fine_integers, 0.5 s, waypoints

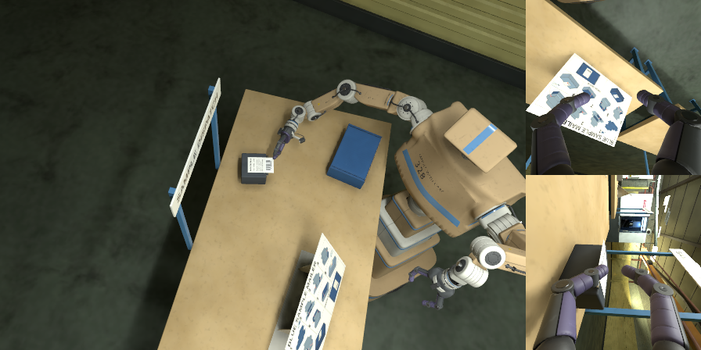R 529 -451 898, 80 59 -6, 6 2 100, 18, tips 0 -15 144, 0 19 146. L 421 313 1152, 26 -9 -96, 3 100 -8, 64, tips 0 40 141, 0 -40 141. Base. Camera 1066 304 2525, -24 -38 -89, -89 45 6
52934,-45094,89799,8853,17113,16328,1776,0,-1533,14447,0,1904,14649,42133,31284,115151,319,28767,-1255,6396,0,4048,14071,0,-4007,14139,0,0,0

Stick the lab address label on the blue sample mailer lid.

55299,-42483,87555,8420,16617,16547,2285,0,-1966,14613,0,1861,14658,42170,31234,115166,318,28769,-1242,6493,0,4104,14076,0,-4014,14173,7,12,11
